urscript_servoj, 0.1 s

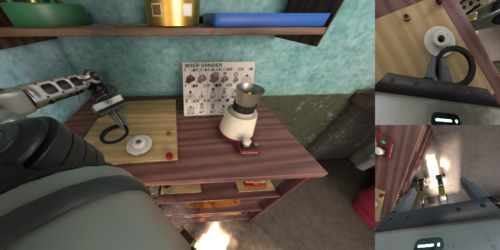R joints 119 41 -94 109 -64 97 -111, 377 -145 257, 0 0 -100, 0 -100 0, 110. L joints 102 111 -108 85 -60 96 -111, 222 522 78, 4 -59 -80, -100 -8 0, 11. Torso joints 374. Head 42 42. Camera 103 56 435, 56 50 -66, 66 -75 0
servoj([2.0822, 0.7238, -1.6453, 1.9102, -1.1202, 1.6914, -1.9404]) # right
rq_move(0) # right
servoj([1.7751, 1.9443, -1.8828, 1.4908, -1.0410, 1.6791, -1.9315]) # left
rq_move(230) # left
set_torso([0.374])
set_head([0.7247, 0.7252])

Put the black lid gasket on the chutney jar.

servoj([1.7840, 1.9583, -1.8230, 1.6517, -1.0129, 1.5875, -1.6722]) # left
rq_move(255) # left
set_head([0.7224, 0.7253])
